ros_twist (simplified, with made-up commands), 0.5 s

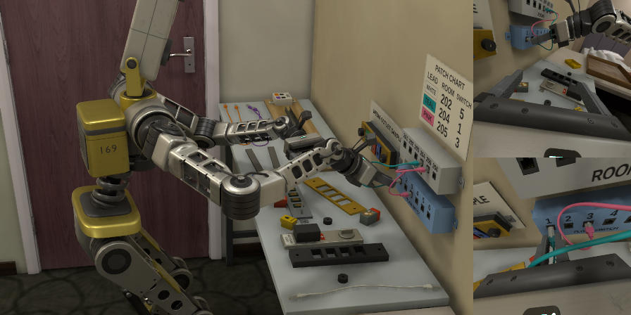R 595 -415 175, 86 -7 -51, -8 -100 -1, 12. L 503 -220 157, 10 -98 -15, -100 -10 0, 110. Base. Camera -307 -1661 939, 32 85 -42, 93 -36 0

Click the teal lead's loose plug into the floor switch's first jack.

right_twist: {linear: {x: 0.000, y: -0.011, z: -0.007}, angular: {x: 0.00, y: 0.00, z: 0.00}}
right_gripper: {position: 0.000}
left_twist: {linear: {x: 0.000, y: 0.000, z: 0.000}, angular: {x: 0.00, y: 0.00, z: 0.00}}
left_gripper: {position: 0.110}
cmd_vel: {linear: {x: 0.000, y: 0.000}, angular: {z: 0.000}}
